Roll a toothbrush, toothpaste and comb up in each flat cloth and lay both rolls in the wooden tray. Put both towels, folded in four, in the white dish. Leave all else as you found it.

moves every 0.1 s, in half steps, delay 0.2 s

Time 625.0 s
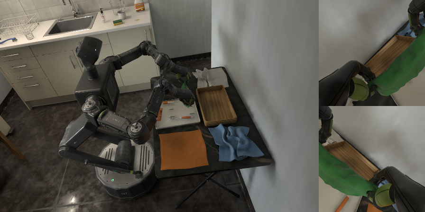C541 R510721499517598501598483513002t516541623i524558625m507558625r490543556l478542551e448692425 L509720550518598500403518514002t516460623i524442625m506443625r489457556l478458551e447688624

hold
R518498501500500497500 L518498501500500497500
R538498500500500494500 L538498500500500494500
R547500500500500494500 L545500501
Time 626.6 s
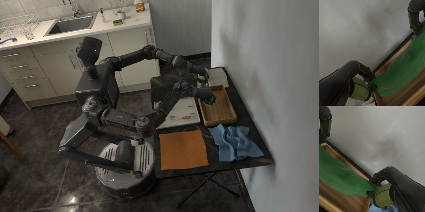C541 R544724500530595500595470513002t516541623i524558625m507558625r490543556l478542551e455695438 L542723550529596500405529513002t516460623i524442625m506443625r489457556l478458551e454691611

R551514501500500492500 L548514501501500493500
R547516500500500492500 L545516501501500493500
R544516500501500493500 L542516502500500494500
R540518499501500493500 L537518502498500493500
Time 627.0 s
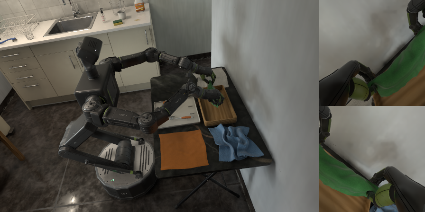C541 R555728500534594500593467513002t516541623i524558625m507558625r490543556l478542551e457697445 L554727550534594500407533514002t516460623i524442625m506443625r489457556l478458551e457694605

R531518499500500494500 L530518501500500492500
R523518499500500494500 L523518499
R518518501500502494500 L517518499501500496500
R516520498500502494500 L514518500
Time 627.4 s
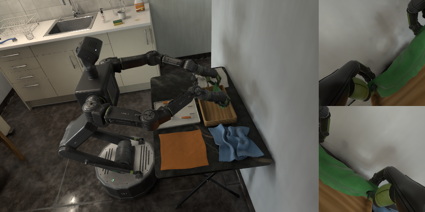C541 R563732500537593501592463513002t516541623i524558625m507558625r490543556l478542551e459699451 L561731550537593500408537514002t516460623i524442625m506443625r489457556l478458551e458697599

R514520500 L513520501498500496500
R508520500500500497500 L508520500500500494500
R504520501500500497500 L503520500e501508490
R500512500 L500510500
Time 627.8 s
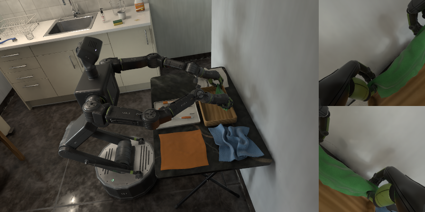C541 R566737500540592500591461512002t516541623i524558625m507558625r490543556l478542551e459702455 L565736550540592500409539514002t516460623i524442625m506443625r489457556l478458551e459700596

R499502499500500497500
L497498500499500499500
L497498500
R497496500
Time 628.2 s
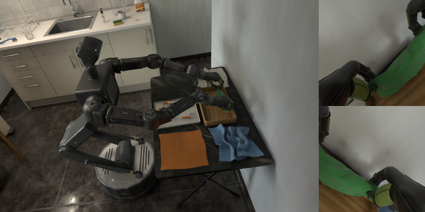C541 R567739500541591500591459512002t516541623i524558625m507558625r490543556l478542551e459703455 L565738550541591500409540514002t516460623i524442625m506443625r489457556l478458551e459700595

L497496500
hold
hold
R496494502 L496494502
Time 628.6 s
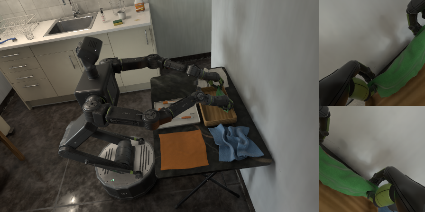C541 R567739500541591500591459512002t516541623i524558625m507558625r490543556l478542551e459703455 L565738550541591500409540513002t516460623i524442625m506443625r489457556l478458551e459700596

hold
hold
hold
hold
